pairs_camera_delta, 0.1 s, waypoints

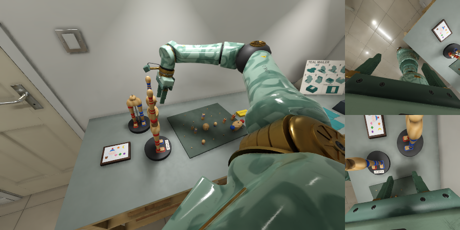R -61 -86 597, -25 77 58, -34 -63 69, 51. L -383 119 122, 0 74 67, 70 -48 53, 110. Base. Head -46 42. Camera 551, 0 -74 -67

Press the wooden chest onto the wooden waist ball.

R: position x=+80 y=+22 z=+6 rotation rx=+0.5 ry=+0.7 rz=-2.0 | L: position x=+0 y=+0 z=+0 rotation rx=+0.1 ry=-0.1 rz=+0.0 | base forward=+0 left=+0 turn_left=+0.0 | head pan=+0.4 tilt=+0.1
